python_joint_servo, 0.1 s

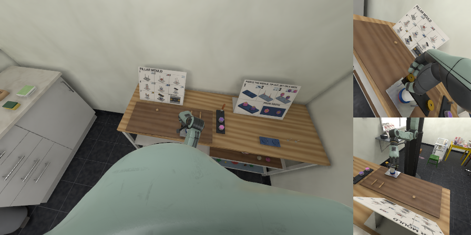R joints 29 -2 107 22 -72 -35, 527 -143 150, 4 0 -100, 99 10 4, 34, tips 19 30 149, 30 83 150, 8 82 150, -13 48 79. Torso joints 834. Camera 97 -13 979, 51 -10 -86, -19 -98 0
arm.servo_j([0.504, -0.036, 1.874, 0.386, -1.262, -0.614])
arm.gripper.move(0.034)
arm.move_thumb(0.019, 0.030, 0.149)
arm.move_index(0.030, 0.083, 0.150)
arm.move_middle(0.008, 0.082, 0.150)
arm.move_ring(-0.013, 0.048, 0.079)
torso.move(0.834)

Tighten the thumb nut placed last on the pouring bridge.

arm.servo_j([0.546, 0.004, 1.831, 0.490, -1.344, -0.804])
